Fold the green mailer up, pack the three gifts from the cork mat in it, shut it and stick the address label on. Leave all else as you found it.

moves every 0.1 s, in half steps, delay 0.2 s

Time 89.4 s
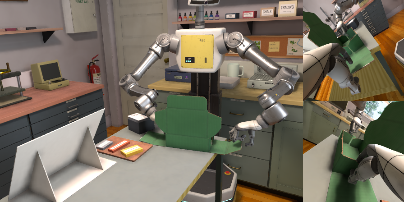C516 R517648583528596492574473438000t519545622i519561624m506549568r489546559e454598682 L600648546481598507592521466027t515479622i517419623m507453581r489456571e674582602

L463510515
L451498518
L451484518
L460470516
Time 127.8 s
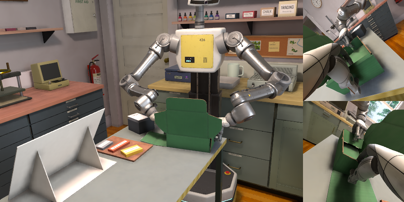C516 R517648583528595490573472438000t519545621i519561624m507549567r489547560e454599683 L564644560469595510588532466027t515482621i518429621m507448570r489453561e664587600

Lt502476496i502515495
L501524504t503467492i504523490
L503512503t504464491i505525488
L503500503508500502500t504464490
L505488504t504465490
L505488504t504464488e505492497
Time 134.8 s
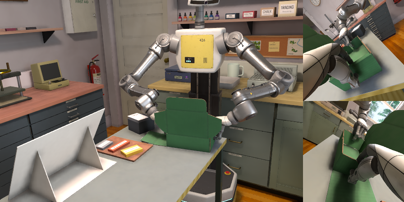C516 R518648584527596490574472439000t519545622i519561624m507549568r489547560e454599684 L567643560472595511589530466016t515472629i517428632m507450570r489455563e666585599

Rt501510496i502489494 Lm500503508
Lm500501508
Lm500501508
Lt500501500m500501509
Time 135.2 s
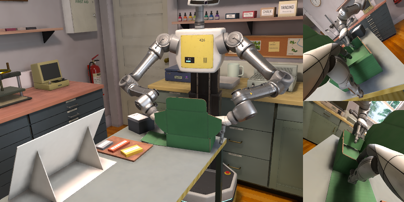C516 R517648584527596490574472439000t519545622i519560624m507549568r489547560e454599684 L567643560471595511589531466071t509508634i516388634m507453573r489456571e666585599

Lm500500509
Lm500499509
Lm500498509
Lm499498510
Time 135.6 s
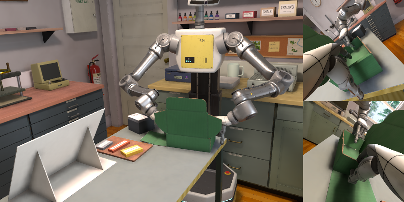C516 R517648584527596490574472439000t519545622i519561624m507549568r489547560e454599684 L567643560471595511589531466073t509510633i516388634m507455575r489456571e666585599

L499516504m499498511
Lm499498511
Lm500497512
Lm500497512
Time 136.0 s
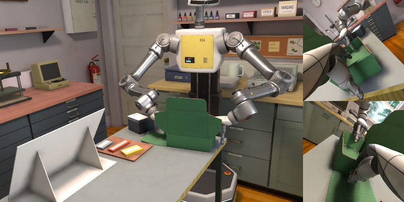C516 R518648584527596490574472439000t519545622i519561624m507549568r489547560e454599684 L567642560471595511589531466073t509510633i516388634m507454576r489456571e666585600

hold
Lm499497512
Lm499496513
hold
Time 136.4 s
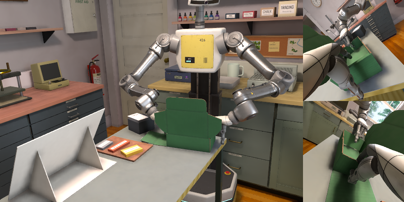C516 R518648584527596490574472439000t519545622i519561624m507549568r489547560e454599684 L568642560471595511589531466073t509510633i516388634m507454578r489456571e666585600

Lm499496513
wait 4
Lm499496513
Lm499495513
hold
Rt501511496i502489495 Lm500495513
hold
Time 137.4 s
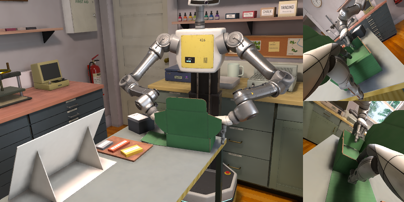C516 R518648584527596490574472439000t519545622i519561624m507549568r489547560e454599684 L568642560471595511589531466073t509510633i516388634m506454579r489456571e666585600

Lm500495513
hold
hold
hold
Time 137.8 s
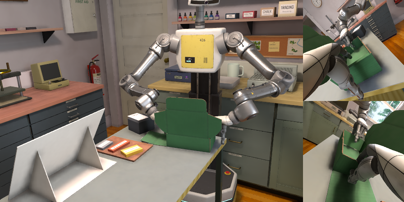C516 R518648584527596490574472439000t519545622i519561624m507549568r489547560e454599684 L568642560470595511589531466073t509510633i516388634m507454579r489456571e667585600

hold
hold
hold
hold
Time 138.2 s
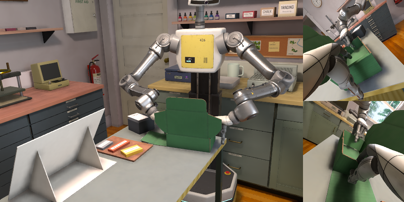C516 R518648584527596490574472439000t519545622i519561624m507549568r489547560e454599684 L568642560470595511589531466073t509510633i516388634m507454579r489456571e667585600

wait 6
Lm499495514
hold
hold
hold
Lm499495513
hold
hold
hold
hold
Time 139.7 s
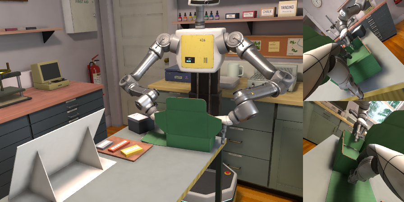C516 R518648584527596490574472439000t519545622i519561624m507549568r489547560e454599684 L568642560470595511589531466073t509510633i516388634m507454579r489456571e667585600

hold
hold
hold
Lm500495513
hold
hold
hold
hold
hold
hold
hold
hold
Lm499495512
hold
hold
Rt501511495
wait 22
Lt500498501i500503501m499496510
Lt501495500i500508501m500498504
Lt501491501i500511501m500499502
Lt502490500i500511500m500500502
Li500510500
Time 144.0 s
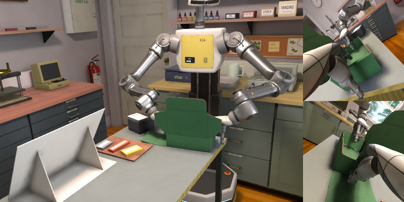C516 R518648584527596490574472439000t519545622i519561624m507549568r489547560e454599684 L568642560470595511589532466068t509508633i516394636m507453577r489456571e666585600

Li500510500
Lt500498499i500511500
Lt501495500i500511500
Lt501491500i500511500
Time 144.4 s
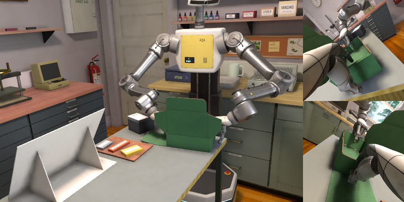C516 R517648584527596490574472439000t519545622i519561624m507549568r489547560e454599684 L567643560471595511589531466051t511498634i516407635m507453575r489456571e666585600

Lt502489500i500505500
Lt502489500i500505500
Lt502490500i500503500
Lt502491500
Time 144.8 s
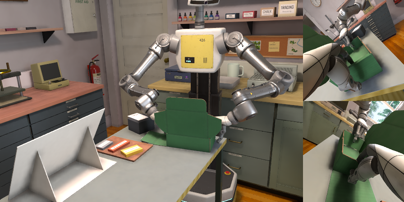C516 R517648584527596490574472439000t519545622i519561624m507549568r489547560e454599684 L567643560471595511589531466036t512488634i516418635m507453575r489456571e666585599

Lt500492499i501512498m500500504r500500499
Lt501477495i503527492m500499501r500500497
Lt503464488i505537485m500499498
Lt499505501i499492502m500500506r500500501
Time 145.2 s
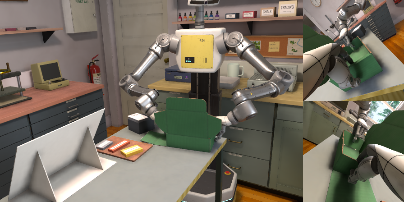C516 R518648584527596490574472439000t519545622i519561624m507549568r489547560e454599684 L567643560471595511589531466020t514477634i517427635m507453575r489456571e666585599

L501512504501500496500t499496500i498492504m500501507
L501510504499500489500t501480495i499508498m500501504r500500499
L501510504496500484500t504463485i505534483m500501500r500500497
L503510503495500482500t504463483i506534481m500500498
